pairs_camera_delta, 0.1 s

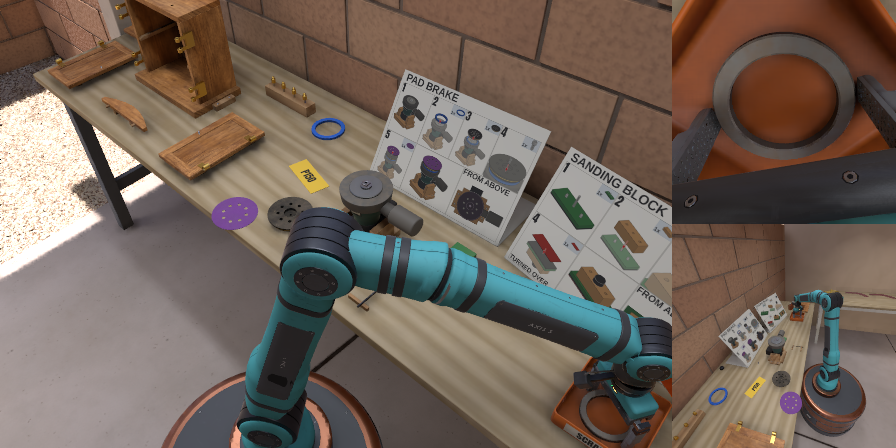R 518 359 1108, 5 70 71, -24 -69 69, 110. Base. Camera 1084, -5 -70 -71

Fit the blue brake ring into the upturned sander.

position x=-1 y=-6 z=-6 rotation rx=-0.1 ry=+0.1 rz=-0.1 | base forward=+0 left=+0 turn_left=+0.0
